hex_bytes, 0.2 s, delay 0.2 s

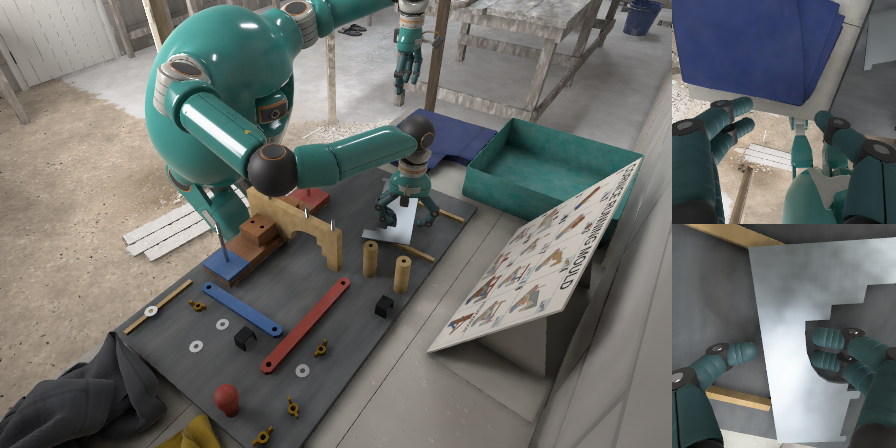R 152 668 731, -1 100 -4, -97 0 25, 48, tips 0 -33 130, 12 32 130, -12 32 130. L 178 482 1088, -1 100 -1, -47 -1 -88, 60, tips 0 39 145, 12 -38 147, -12 -38 147. Base. Camera 686, -1 67 74, 100 2 0

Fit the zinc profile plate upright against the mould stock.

800800800800800800AF28008008008007F38008007F380080080080080080080085E800800800800800800800800800800800800
